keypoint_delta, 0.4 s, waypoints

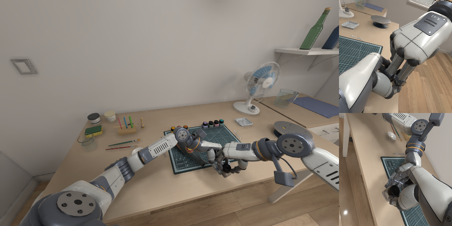R 223 419 243, 0 100 1, -82 -1 57, 24, tips 14 28 124, 24 67 125, 7 68 125, -10 42 56, -22 42 51. L 219 440 254, 41 62 -67, -85 -1 -53, 15, tips 9 -27 124, 16 -69 126, 6 -45 63, -11 -43 55, -22 -42 50. Camera 542, 0 56 83, 100 0 0

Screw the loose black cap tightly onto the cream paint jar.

R500500500471501496529500503t502512497i498494499m499493498r499501499l501499500 L499499500513502508488502493t509460482i507546478r500500500l501501501
